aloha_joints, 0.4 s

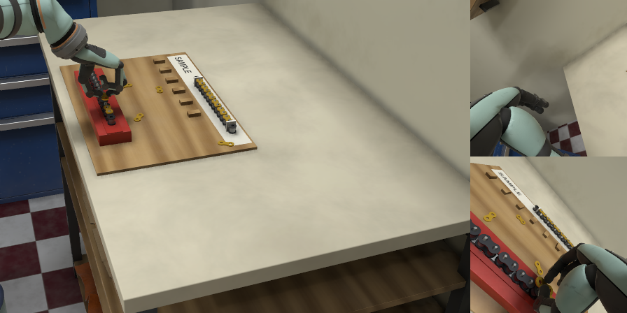R joints -36 81 25 128 62 -67 82, 346 -481 885, 0 -2 -100, 90 -43 0, 0, tips 15 29 90, 16 46 92, 5 37 57. L joints 131 36 -82 95 120 -102 119, 466 -56 1175, 0 0 -100, -100 0 0, 81, tips 13 10 103, 18 -89 104, 3 -90 105. Torso joints 227. Camera -212 -1378 1426, 59 60 -54, 73 -69 4
[2.293, 0.634, -1.438, 1.654, 2.103, -1.783, 2.080, 1.00, 0.013, 0.010, 0.103, 0.018, -0.089, 0.104, 0.003, -0.090, 0.105, -0.630, 1.417, 0.434, 2.240, 1.074, -1.177, 1.428, 0.00, 0.015, 0.029, 0.090, 0.016, 0.046, 0.092, 0.005, 0.037, 0.057, 0.227]

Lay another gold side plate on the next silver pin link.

[2.292, 0.634, -1.438, 1.653, 2.103, -1.783, 2.079, 1.00, 0.013, 0.010, 0.103, 0.018, -0.089, 0.104, 0.003, -0.090, 0.105, -0.614, 1.420, 0.404, 2.233, 1.058, -1.133, 1.390, 0.00, 0.015, 0.031, 0.089, 0.017, 0.043, 0.091, 0.005, 0.037, 0.057, 0.227]
